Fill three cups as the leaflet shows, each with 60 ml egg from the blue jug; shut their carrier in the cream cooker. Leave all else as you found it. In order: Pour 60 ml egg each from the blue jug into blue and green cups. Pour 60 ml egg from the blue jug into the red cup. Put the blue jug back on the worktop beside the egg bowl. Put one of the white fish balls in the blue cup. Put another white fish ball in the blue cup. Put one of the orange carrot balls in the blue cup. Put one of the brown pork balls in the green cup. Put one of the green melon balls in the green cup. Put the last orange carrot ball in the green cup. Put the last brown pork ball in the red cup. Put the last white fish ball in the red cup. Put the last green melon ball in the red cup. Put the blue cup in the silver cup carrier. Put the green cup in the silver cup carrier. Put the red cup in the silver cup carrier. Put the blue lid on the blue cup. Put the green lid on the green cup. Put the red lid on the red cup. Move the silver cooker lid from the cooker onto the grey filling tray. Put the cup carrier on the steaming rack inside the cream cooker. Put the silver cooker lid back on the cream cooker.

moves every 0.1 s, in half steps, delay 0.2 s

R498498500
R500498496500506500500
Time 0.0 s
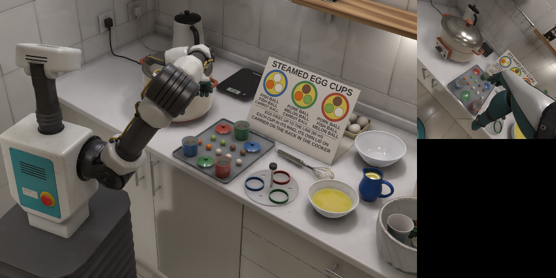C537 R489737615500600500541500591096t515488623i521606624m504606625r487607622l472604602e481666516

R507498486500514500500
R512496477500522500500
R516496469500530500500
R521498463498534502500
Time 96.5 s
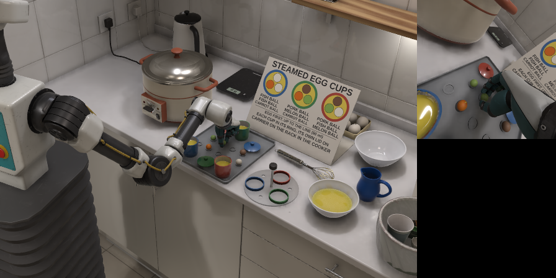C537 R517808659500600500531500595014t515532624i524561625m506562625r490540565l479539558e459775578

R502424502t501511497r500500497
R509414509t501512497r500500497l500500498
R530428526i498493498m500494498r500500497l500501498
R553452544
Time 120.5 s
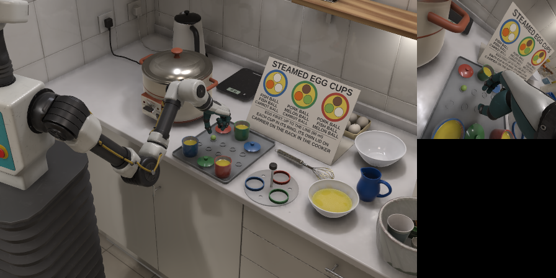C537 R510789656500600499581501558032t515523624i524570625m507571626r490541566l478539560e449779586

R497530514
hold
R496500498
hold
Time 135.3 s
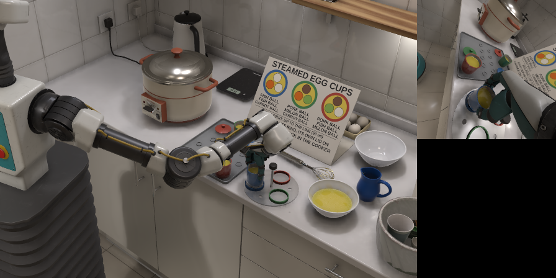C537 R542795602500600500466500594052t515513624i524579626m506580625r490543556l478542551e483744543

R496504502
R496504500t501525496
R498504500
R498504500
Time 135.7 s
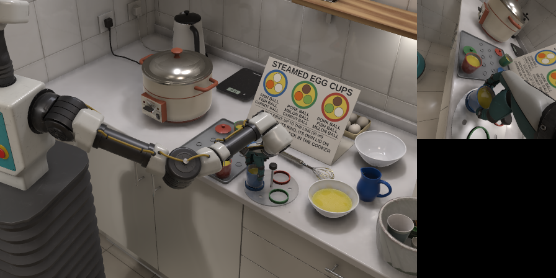C537 R542797603500600499466501594052t516513624i524579625m506580625r490543556l478542551e483745544

R496504500
R494504500t501526495i499488499
R494506500
hold
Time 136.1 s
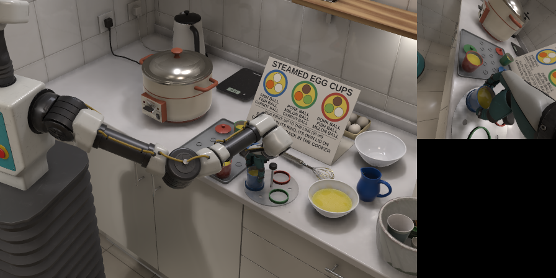C537 R542799603500600500466500594052t516513624i524579625m506580625r490543556l478542551e482746545

R496494500
hold
R496496500
hold
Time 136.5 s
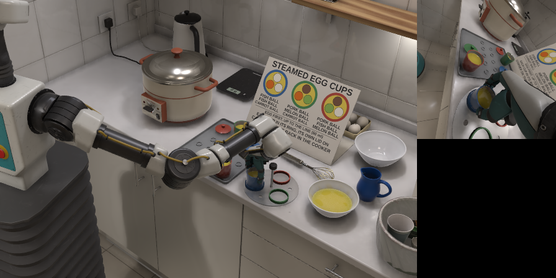C537 R542800603500600500466500594052t515513624i524579626m506580625r490543556l478542551e482746545

hold
hold
Rt502525495i499489498
R496496498t501512499i499495500m500494499
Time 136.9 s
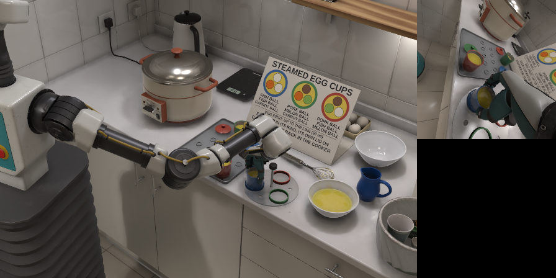C537 R542800603500600500466500594052t515513624i524579626m506580625r490543556l478542551e482746545

Rt500499500i500501500m500501500
Rt500498500i500502500m500502500
Rt500496500i500504500m500504500
Rt500490500i500511500m500511500r500498502l500499502
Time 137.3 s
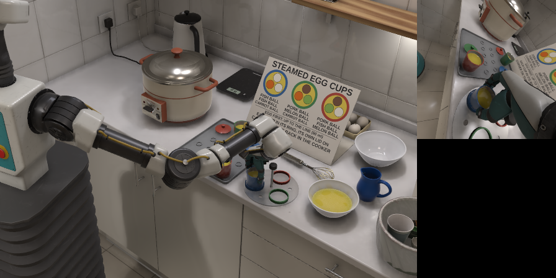C537 R542800603500600500466500594054t515512624i524580626m507581625r490543556l478542551e482746545

Ri500509500m500509500r500497504
Rt500495500m500505500r500498507l501498505
Rl500499504
R496482500t500501500r500499503l500500503
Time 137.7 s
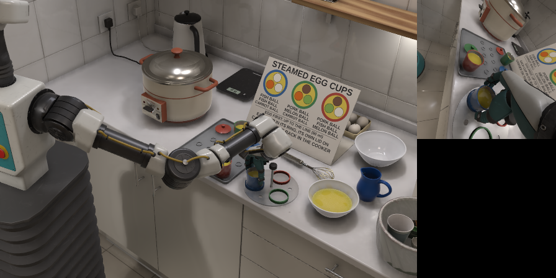C537 R542800603500600500466500594072t515503625i524590626m507590626r490541558l478541553e482746545

R496456500r500500502l500500502
R496430500r500500502
R494410502502502500500r500500502
R493416516502508500500l501500501
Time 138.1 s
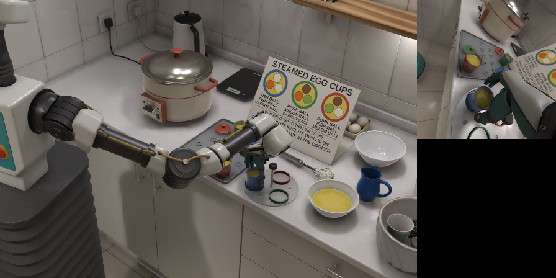C537 R542796603500600500466501594074t515503625i524591626m507591626r490540564l478540557e483744544

R494442534500518500500r500500501
R492468556500528500500
R489486567500534500500l500499501
R489496575500536500500
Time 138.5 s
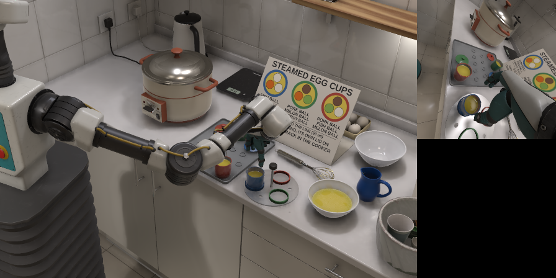C537 R542781606500600500473500596074t515503625i524591626m507591626r490540566l479540558e484738541

R491498574500536500500
R491498576502536500500
R489496573500536498500
R489496573500536498500
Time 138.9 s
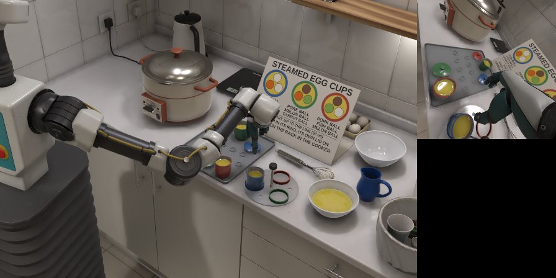C537 R540779622500600500498500600074t515503625i524591626m507591626r490540566l479539559e483746547

R489496573500536500500
R491496574500536500500
R491498574500538498500
R489498573500538498500
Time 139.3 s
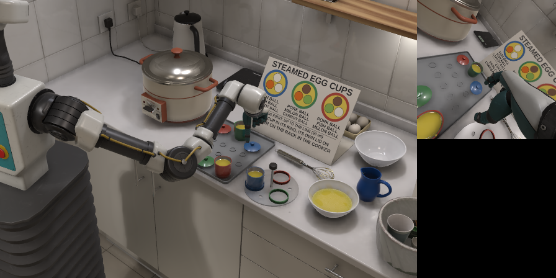C537 R538779638499600500525500597074t515503625i524591626m507591626r490540566l479539559e478755562

R489496573500536498500
R489496571500536498500
R489498573500536498500
R491504568498534500500
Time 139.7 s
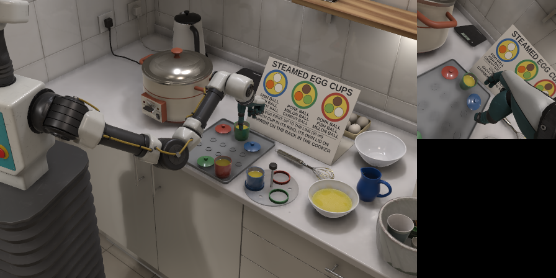C537 R537779654499600501551500586074t515503625i524591626m507591626r490540566l479539559e471760582

R492512560498530500500
R493524542500522498500
R495538520
R498530504500504498500
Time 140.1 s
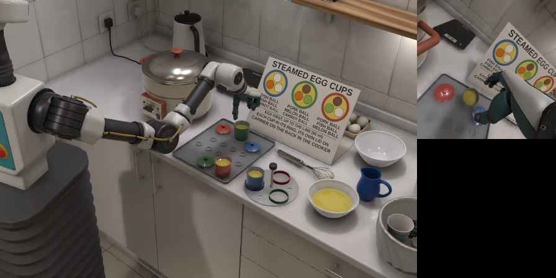C537 R535780669499600500571500571074t515503625i524591626m507591626r490540566l479539559e463757600

R498514498
hold
hold
R496498500
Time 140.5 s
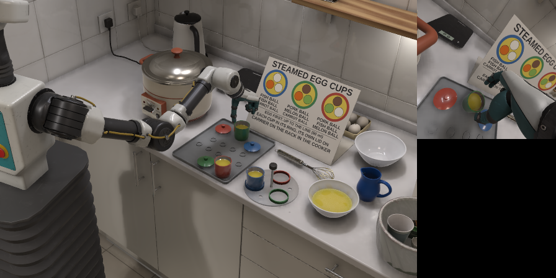C537 R535787672500600501574500567074t515503625i524591626m507591626r490540566l479539559e460758602

R494512500
R494528498
R494540498498498500500
R496544498
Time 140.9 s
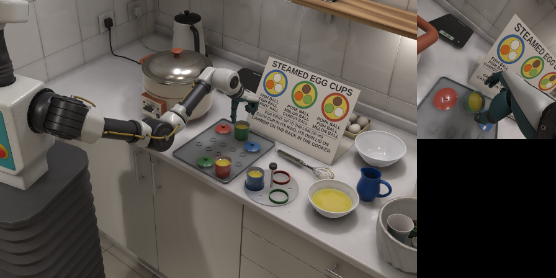C537 R535788672500600501574500567074t515503625i524591626m507591626r490540566l479539559e460759602

R496538498
R496528498
R496512500
R496502500
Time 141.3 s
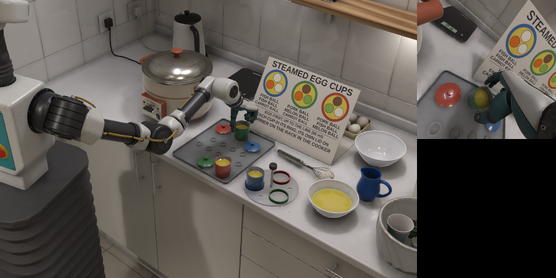C537 R535797671500600499574500568074t515503625i524591626m507591626r490540566l479539559e459761601

hold
hold
Rt500511500i500490500m500488500
hold
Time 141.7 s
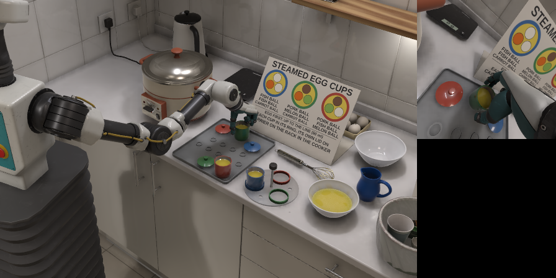C537 R534800671500600500574500568074t515503625i524591626m507591626r490540566l479539559e458762601

Rt500511500i500490500m500488500
Rt500503500m500500499
Rt500499500i499500500m500499500
Rt500509499i499496499m500494498r500500499l500500499
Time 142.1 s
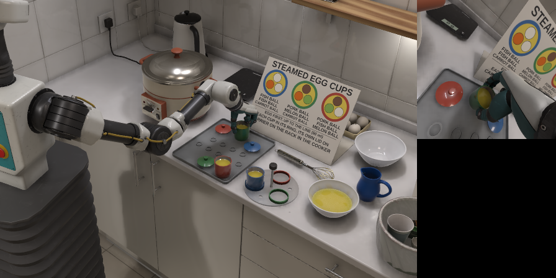C537 R535800671500600500574500568055t515512625i524581626m507581626r490540566l479539559e458762601

Rt501519498i499491499m499489498r500500497l501500497
Rt502526495i499487498m499486497
R496488498r500500497l501501497
R496478498t501527495i499486498m500485497r500500497
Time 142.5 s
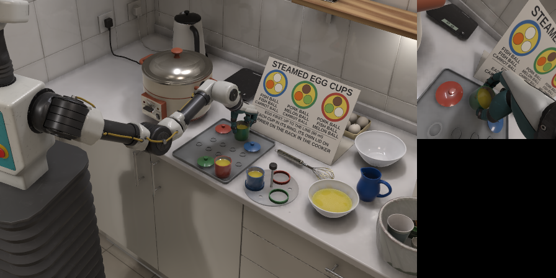C537 R534800671500600500574500568053t515513625i524580625m506581625r490540565l479539558e458762601

R498466500t501526495r500500497l500500498
R498458500r500500497l500500498
R498458498
R498464498i499487498r500501497l500501498
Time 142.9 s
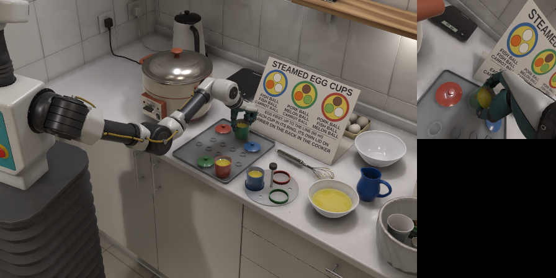C537 R534797671500600500574500568051t516513625i524579625m506580625r490540561l479540555e459761601

R498474498
Rt500525495i499488498m500486497l500501498
Rr500501499
hold
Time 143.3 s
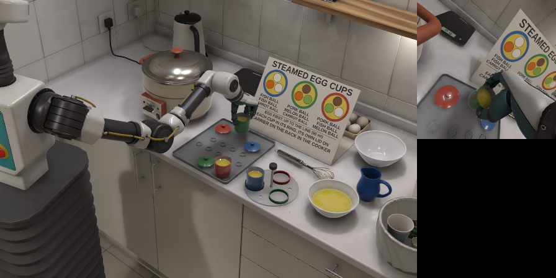C537 R535790671500600500574500568051t516513625i524579625m506580625r490541558l479541552e460760601

hold
R496478500r499501499l500501500
R496460500
R498440498502502500500
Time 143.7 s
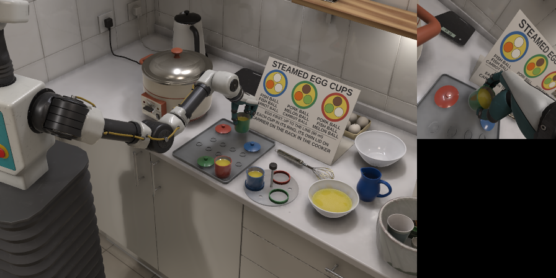C537 R535790671500600500574500568051t514513624i524579625m506580626r490541557l478541551e460760601

R498432494t502524496m500487497r500501499
R501436486500506500500
R504448474498510500500i499489499
R509466459500516500500
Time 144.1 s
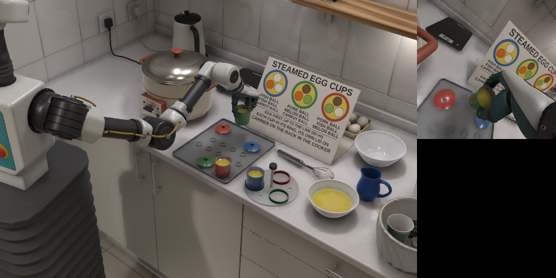C537 R535780671500600501574500567051t515513624i524579625m507580626r490542556l478542551e461757602

R514478445500522500500m499487497
R517490431500526500500
R519494421500530500500
R522496417500532500500
